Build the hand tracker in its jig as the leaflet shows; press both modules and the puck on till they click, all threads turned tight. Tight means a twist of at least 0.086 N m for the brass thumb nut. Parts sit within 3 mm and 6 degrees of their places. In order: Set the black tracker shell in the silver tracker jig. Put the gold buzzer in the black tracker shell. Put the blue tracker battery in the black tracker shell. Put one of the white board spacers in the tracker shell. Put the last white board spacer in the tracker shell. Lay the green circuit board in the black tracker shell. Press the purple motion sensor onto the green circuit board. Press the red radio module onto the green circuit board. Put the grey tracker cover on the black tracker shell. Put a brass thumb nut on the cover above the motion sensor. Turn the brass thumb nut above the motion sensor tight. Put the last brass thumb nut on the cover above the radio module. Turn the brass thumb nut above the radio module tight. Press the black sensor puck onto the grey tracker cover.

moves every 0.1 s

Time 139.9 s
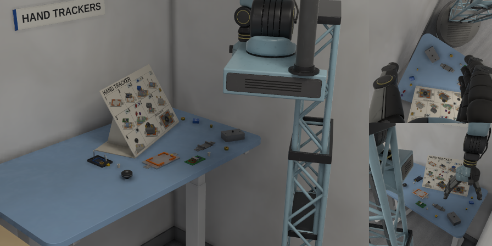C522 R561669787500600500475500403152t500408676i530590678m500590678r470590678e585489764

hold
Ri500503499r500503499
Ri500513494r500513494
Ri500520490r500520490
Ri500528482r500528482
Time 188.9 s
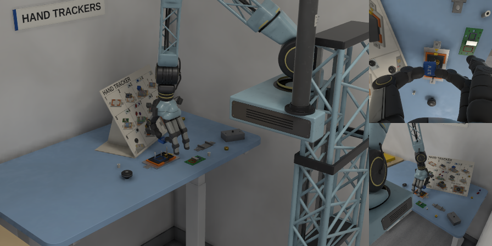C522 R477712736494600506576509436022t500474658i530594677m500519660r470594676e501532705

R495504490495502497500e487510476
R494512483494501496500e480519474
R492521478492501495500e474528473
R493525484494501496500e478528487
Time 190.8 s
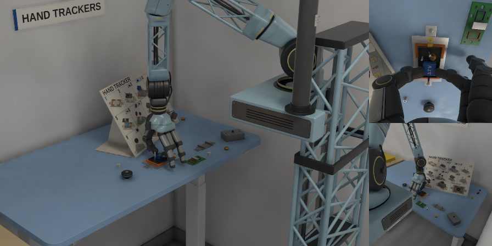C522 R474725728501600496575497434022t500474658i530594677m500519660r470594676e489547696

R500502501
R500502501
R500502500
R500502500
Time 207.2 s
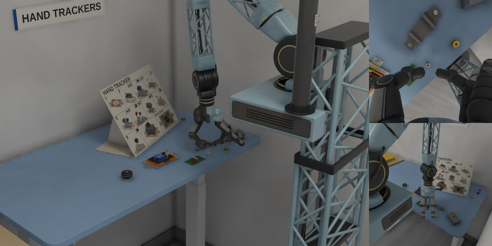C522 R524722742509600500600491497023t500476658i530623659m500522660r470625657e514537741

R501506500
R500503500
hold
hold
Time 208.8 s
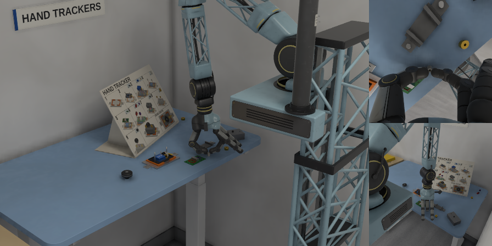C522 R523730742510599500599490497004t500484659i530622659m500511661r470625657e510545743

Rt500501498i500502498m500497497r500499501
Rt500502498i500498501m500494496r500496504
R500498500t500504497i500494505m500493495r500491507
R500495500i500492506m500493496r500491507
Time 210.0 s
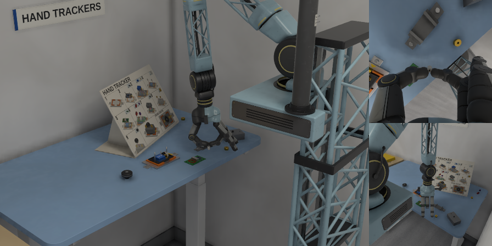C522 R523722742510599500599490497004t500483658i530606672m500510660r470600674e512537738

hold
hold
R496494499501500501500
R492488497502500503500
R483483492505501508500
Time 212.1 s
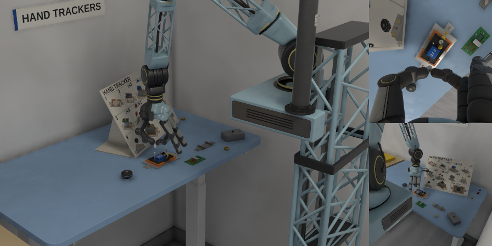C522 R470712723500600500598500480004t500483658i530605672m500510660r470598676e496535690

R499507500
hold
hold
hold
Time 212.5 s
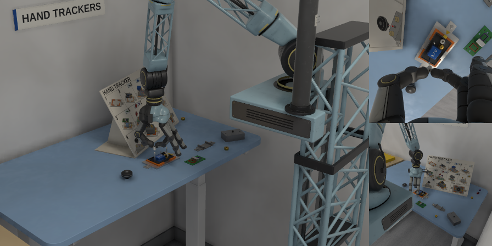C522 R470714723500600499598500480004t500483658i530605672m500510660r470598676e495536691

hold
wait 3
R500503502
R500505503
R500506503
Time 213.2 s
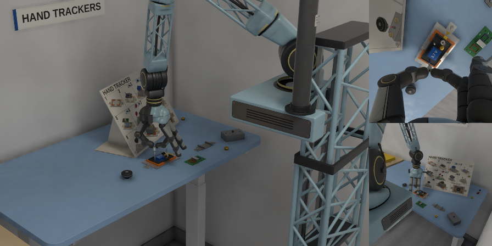C522 R470715723500600499598500480004t500483658i530605672m500510660r470598676e495537692

R499506502
R499504500
R499503499
hold
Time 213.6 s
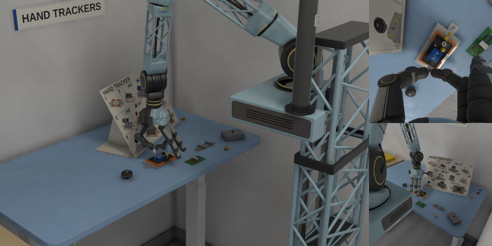C522 R469717724500600499598500480004t500483658i530605672m500510660r470598676e494538693

R500501499
R500501500
R501502501
R500503501
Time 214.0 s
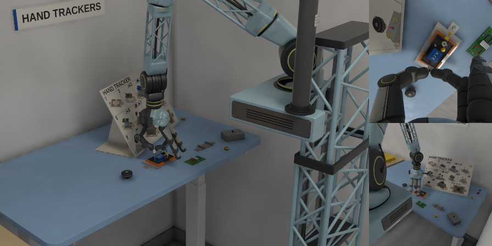C522 R469718724500600499598500480004t500483658i530605672m500510660r470598676e493539694

R500504500
R500506500
R500508500
R500509500
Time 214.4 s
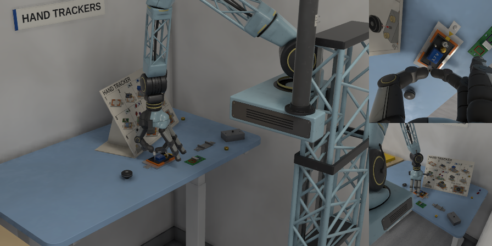C522 R469720724500600499598500480004t500484658i530605672m500510660r470598676e492541695

R500509500
R500509500
R500510500
R500510500
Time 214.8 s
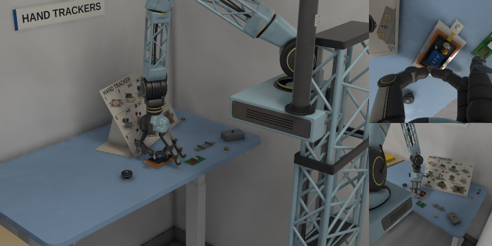C522 R469724724500600499598500480004t500484658i530605672m500511660r470598676e491544698

R500509500
R500506500
R500504500
hold
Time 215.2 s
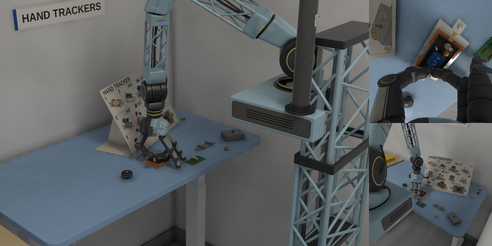C522 R469727724500600499598500480004t500483658i530605672m500510659r470598676e490546700

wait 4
Rt500503499i500501499m500496499
R500501500t500499500i500501500m500499500
Ri500501500m500501500
hold
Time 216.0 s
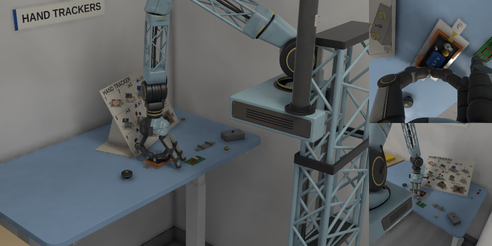C522 R469727724500600499598500480004t500483658i530605672m500510659r470598676e490546700

Rt500498500m500502500
R500499500t500498500m500502501
R500493500t500495500i500502499m500507501r500502499
R501486500t500492500i500508494m500511501r500514492
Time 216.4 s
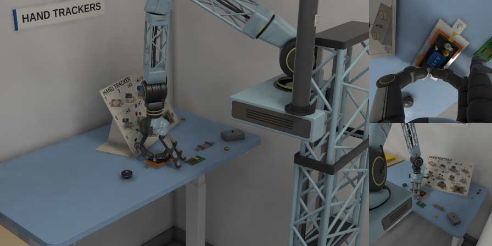C522 R469726724500600499598500480009t500481658i530605672m500513659r470598675e490545699

R508481501503502503500t500490500i500514490m500513500r500519488
R515481502507505506500t500488501i500511492m500513500r500517488
R522486504507508506500t500490500i500511491m500511500r500511491
R526492504504510504500t500494500i500508493r500509492
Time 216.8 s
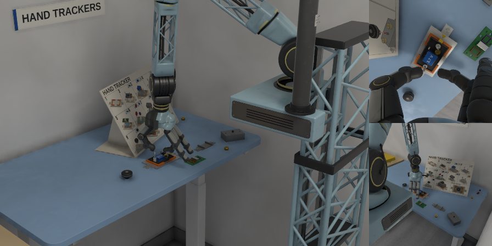C522 R475719724493600507596508474035t500469658i530617663m500528660r470615665e498536707

R526496504502510503500i500507494r500510491e523493548
R525496504502511503500e521496541
R531497504501514502500i500502498r500509492e521498539
R541500506498518500500r500505496e523501542
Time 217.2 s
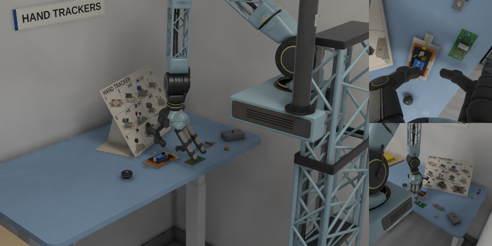C522 R486717726491599511590513458041t500466658i530624657m500531660r470620661e508534725

R546504508494520498500r500505496e522502541
R544507509491519495500r500503497e516504529
R538510507490515493500
R526513504492509494500
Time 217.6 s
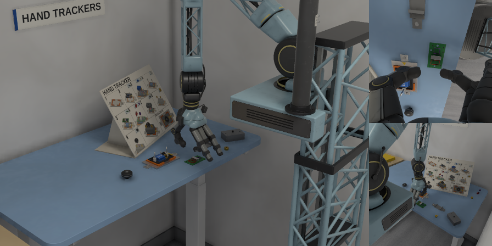C522 R505720730499600502576503435042t500466658i530624657m500531660r470623659e515535739

R515513503495504496500r500503497
R507511502
R502506500
hold
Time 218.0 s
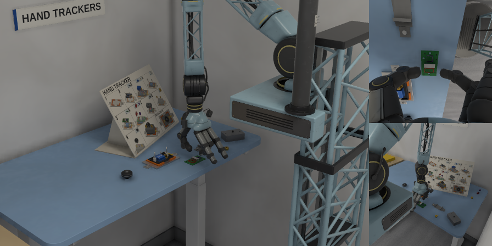C522 R509724730502600498573497432042t500466658i530624657m500531660r470622659e514540743

R500501500500500499500
hold
hold
hold
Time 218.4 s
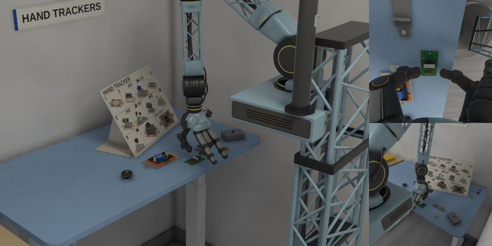C522 R509725730503600498573496432042t500466658i530624657m500531660r470622659e513540741

hold
hold
R499503500t500503500m500498501r500503497
R499507500t500506500m500495501
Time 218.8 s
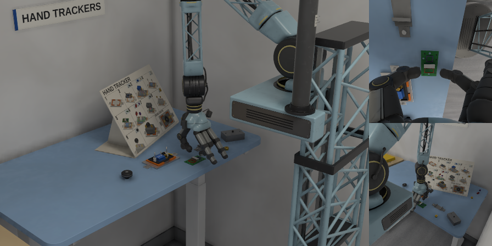C522 R509725730503600498573496432041t500467658i530625657m500531660r470622659e512540742

R499509501m500495500
R499510501m500495500r500503497
R499509500500499500500t500503500m500495500
R500507500m500495500
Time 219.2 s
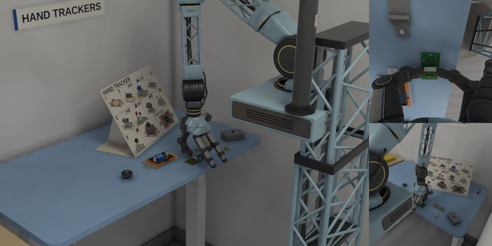C522 R508729730503600498573496432030t500472658i530624657m500525660r470621660e511545745

R500504500t500503500m500495500
Rt500503500m500495500
Rt500504500m500495500
Rt500504500m500495500
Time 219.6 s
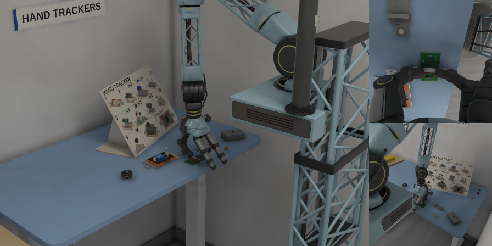C522 R508730731503600498574496432023t500474659i530624657m500520661r470621660e511546746

Rt500500499m500498499
Rt500502498i500496503m500495497r500502498
R500499500i500493506r500499501
R500496500t500504498i500492506m500493497r500497502
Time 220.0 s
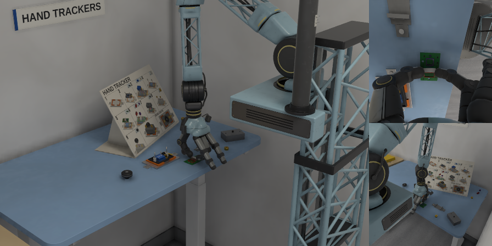C522 R508730731503600498574496432022t500474658i530620661m500520660r470619662e511546746

R501492500t500505498i500493506r500496503
R501489500i500492506m500492497r500495504
R500488500t500506497i500492505m500491496r500492506
R500488499i500492505r500492506
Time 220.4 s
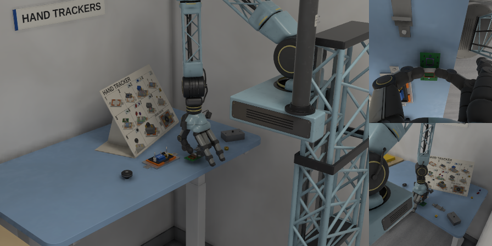C522 R509725730503600498574496432022t500474659i530610668m500519661r470613667e512541742

R499490500i500492505
R500493501i500492505r500496503
Ri500492505r500498501
Ri500491504r500499500
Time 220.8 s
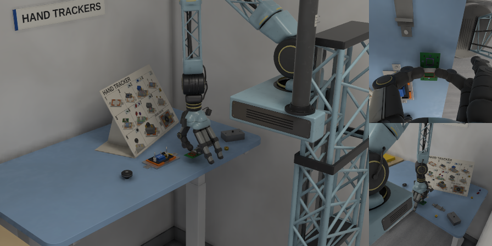C522 R508723731503600498574496432022t500474659i530602673m500519661r470607671e512538739

hold
Ri500494502
R499499500
R496494500501500501500
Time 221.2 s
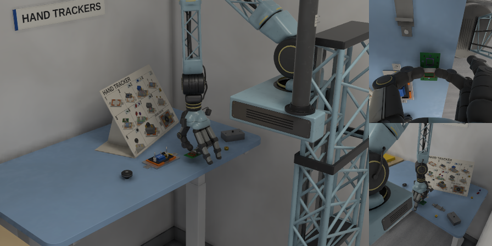C522 R508723730503600498574497432022t500474659i530595675m500519661r470602674e512538738

R491488499503500503500
R480484499506500505500
R470483498507500506500
R464486498506499505500
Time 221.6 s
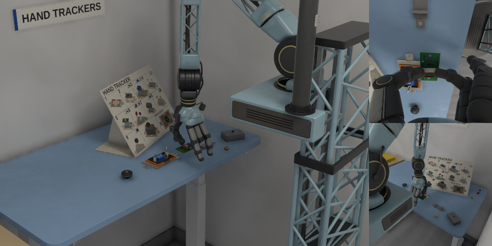C522 R498716730496600506574507433022t500474659i530595676m500519661r470602674e515532735

R465489498503499503500
R465491499502500502500
R472494499
R482498499500500499500
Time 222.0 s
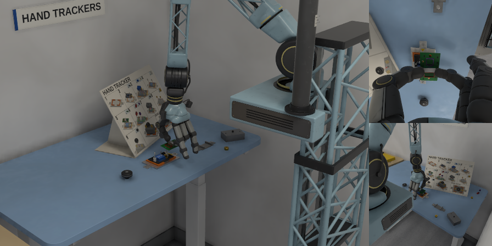C522 R485713729494599508574510433022t500474659i530595676m500519661r470602674e508529718

R488498500498500499500
R489498500498500499500
R490499501498500498500
R490500500499499498500
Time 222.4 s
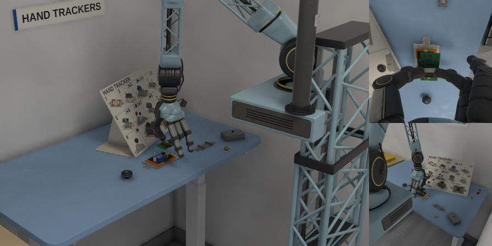C522 R481712730496600505574506433022t500474659i530595676m500519661r470602674e501531700

R490500500499499498500e489507476
R491499501498500498500e491507483
R491500501498500497500
R490505500497500497500
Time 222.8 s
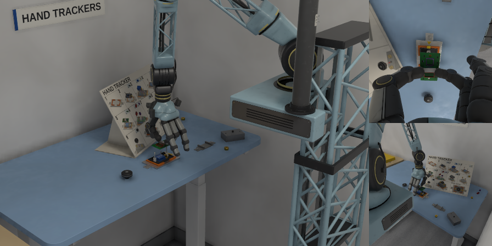C522 R477712729500600502575501434022t500474659i530595676m500519661r470602674e496534691

R491509500497500497500e486518487
R495509502498500498500
R498506500
R500503499
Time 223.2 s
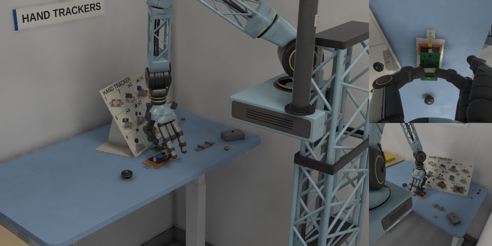C522 R475716729502600499575498434022t500474659i530595676m500519661r470602674e492540687

hold
hold
hold
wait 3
R501501501
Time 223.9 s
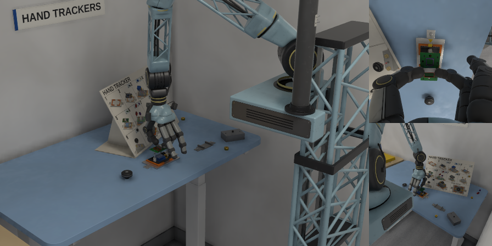C522 R475716729502600499575498434022t500474659i530595676m500519661r470602674e492540688

R502502502
R501502502499500500500
R500502500
R500502499
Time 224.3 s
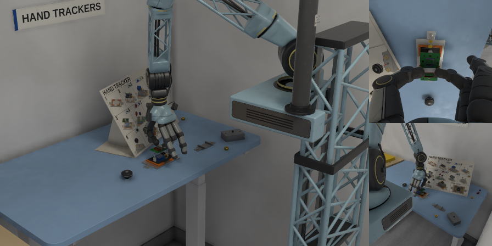C522 R475717730502600499575497434022t500474659i530595676m500519661r470602674e492541689

R500502499
R500502500
hold
R500501500
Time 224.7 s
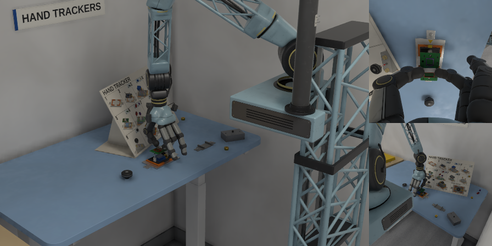C522 R475718730502600499575497434022t500474659i530595676m500519661r470602674e491541690

R500501501
R500502501
R500504500
R500507500
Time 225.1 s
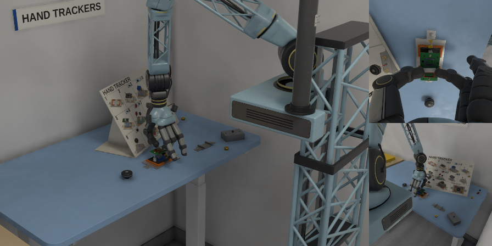C522 R475719730502600499575497434022t500474659i530595676m500519661r470602674e491542690

R501509500
R500510500
R500510500
R500508500
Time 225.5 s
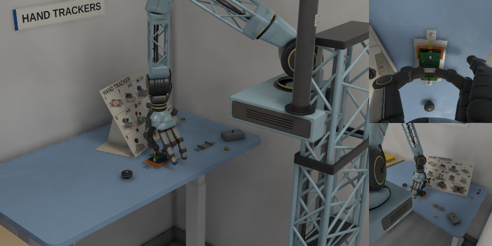C522 R475723730502600499575497434022t500474659i530595676m500519661r470602674e489545693

R500505500
hold
hold
hold
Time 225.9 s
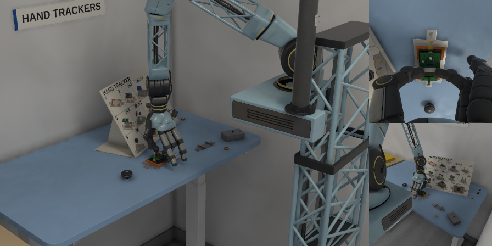C522 R475724730502600499575498434022t500475658i530595676m500520661r470602674e489546694

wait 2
Rt500503499m500495498r500503498
R501500500t500500501m500499500r500501500
Rt500499500m500501500
hold
R500500500t500498500m500502500
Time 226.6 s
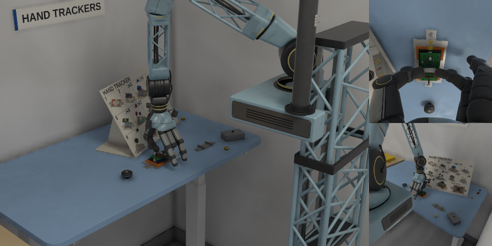C522 R475724730502600499575498434023t500474658i530595676m500520661r470602674e489546694

R500498500t500498500i500502499m500502500
R500493501t500499500i500512494m500503500r500509494
R501486504501499500500t500501500i500516491r500515489
R502478513505493502500i500521488r500515489
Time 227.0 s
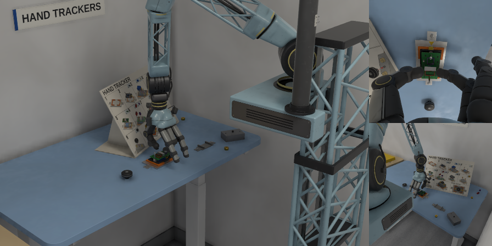C522 R475720731502600500576499435027t500473658i530606670m500523661r470612667e490544692

R503473523508485503500i500514491r500512491
R506470533512473502500i500514490r500510492
R507470539516463500500t500501499
R508471539517458497500i500507495m500500499r500504496
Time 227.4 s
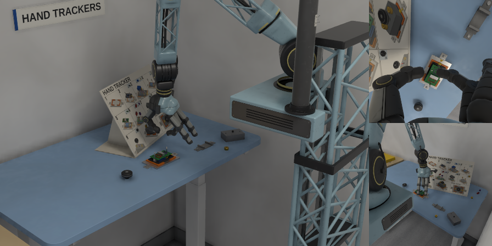C522 R477707746495598518596509474026t500474658i530622659m500523661r470623658e499532696

R509473539516458493500
R508476538514459489500
R507478536513460487500r500501499
R508478536511460485500
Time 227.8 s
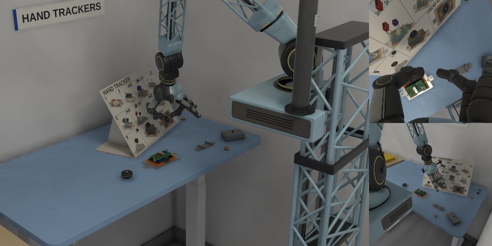C522 R480696762494594534593493535025t500475658i530625657m500523660r470624657e503527693

R509478537508460483500
R509479537505460482500
R508480537503461482500
R508480537502462481500
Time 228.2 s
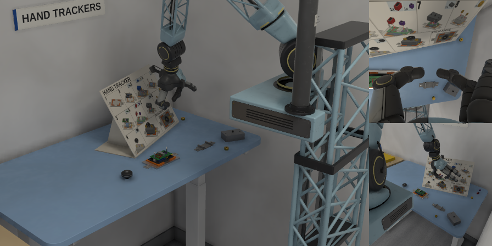C522 R484687778497593538553469579025t500475657i530625657m500523660r470624657e507524696

R508479537502462481500
R507480536502461482500
R508480537501461482500
R508480537500461481500
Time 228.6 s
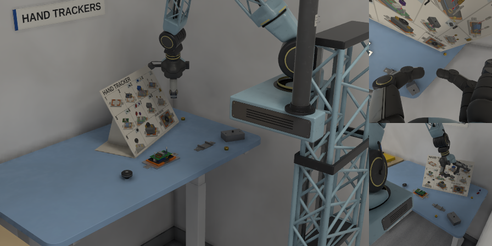C522 R487679794501592539491461592025t500475657i530625657m500523660r470624657e513520705

R507480536500462481500e523491530
R507481536500462481500e524491531
R507481537500461481500
R506481538499461481500
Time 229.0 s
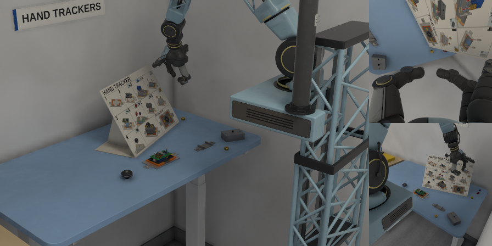C522 R490670810505591541432473568025t500475657i530625657m500523660r470624657e523516719

R505481537499462481500
R504482536498463482500
R504482536498463482500
R504483535497465483500
